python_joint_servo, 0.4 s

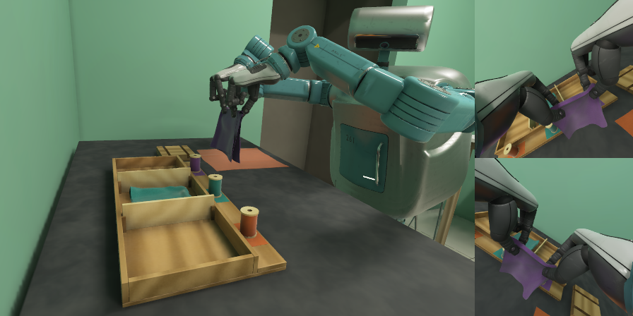R joints 107 29 -68 102 57 -80 69, 632 -52 991, 15 27 -95, 98 7 17, 1, tips 16 28 124, 19 43 123, 7 44 66. L joints 107 23 -67 100 52 -84 75, 630 24 992, 17 -27 -95, -98 0 -17, 0, tips 16 -29 124, 18 -44 123, 7 -44 65. Torso joints 142. Base. Camera 906 694 1087, -39 -88 -28, -92 38 7
right.servo_j([1.866, 0.512, -1.179, 1.777, 0.988, -1.395, 1.209])
right.gripper.move(0.001)
right.move_thumb(0.016, 0.028, 0.124)
right.move_index(0.019, 0.043, 0.123)
right.move_middle(0.007, 0.044, 0.066)
left.servo_j([1.863, 0.410, -1.174, 1.748, 0.914, -1.474, 1.303])
left.gripper.move(0.000)
left.move_thumb(0.016, -0.029, 0.124)
left.move_index(0.018, -0.044, 0.123)
left.move_middle(0.007, -0.044, 0.065)
torso.move(0.142)
base.move(0.000, 0.000, 0.000)

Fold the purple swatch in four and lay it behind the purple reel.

right.servo_j([1.858, 0.416, -1.225, 1.417, 0.867, -1.127, 1.032])
right.gripper.move(0.000)
right.move_thumb(0.016, 0.036, 0.122)
right.move_index(0.019, 0.037, 0.120)
right.move_middle(0.007, 0.045, 0.063)
left.servo_j([1.861, 0.276, -1.215, 1.333, 0.799, -1.169, 1.083])
left.move_thumb(0.016, -0.036, 0.122)
left.move_index(0.019, -0.037, 0.120)
left.move_middle(0.007, -0.045, 0.063)
